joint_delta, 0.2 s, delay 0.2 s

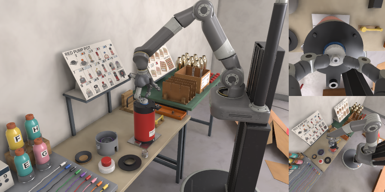R joints 8 24 16 110 -31 60 113, 551 22 294, -4 -9 -100, -38 -92 10, 23, tips 0 -25 158, 30 124 157, 0 22 160, -30 125 157. Torso joints 782. Base. Camera 287 1308 930, 18 -89 -42, -98 -20 -1

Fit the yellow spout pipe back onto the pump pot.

R502475501487501543473501t500501500i500500500m500500500r500500501 B500500500
